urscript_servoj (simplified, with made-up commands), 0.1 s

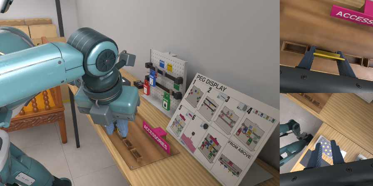R joints 55 112 -40 128 -57 75 -30, 306 -354 308, 25 34 -91, 79 -61 -1, 22. L joints 53 25 -82 112 27 -93 -93, 434 56 44, 48 5 -87, 9 -100 0, 49. Torso joints 368. Base. Camera 196 -765 574, 34 85 -39, 93 -37 0
right: servoj([0.9677, 1.9526, -0.6914, 2.2337, -0.9862, 1.3085, -0.5277])
right: rq_move(204)
left: servoj([0.9301, 0.4389, -1.4392, 1.9599, 0.4698, -1.6233, -1.6181])
left: rq_move(141)
set_torso([0.368])
set_base([0.000, 0.000, 0.0000])

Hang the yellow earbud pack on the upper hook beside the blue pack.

left: servoj([0.9349, 0.4390, -1.4349, 1.9663, 0.4762, -1.6313, -1.6188])
left: rq_move(147)
